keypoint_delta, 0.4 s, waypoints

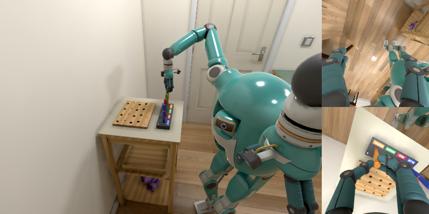R 42 519 985, 0 100 -1, 35 -1 -94, 8, tips 0 -12 146, 12 12 147, -12 14 147. L 203 322 187, 0 100 0, -26 0 97, 126, tips 0 75 145, 12 -74 147, -12 -74 147. Base. Camera 1525, 0 55 83, 100 1 0

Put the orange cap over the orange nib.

R500502500501500496498500505t500499500i500499500m500499500 B500500500
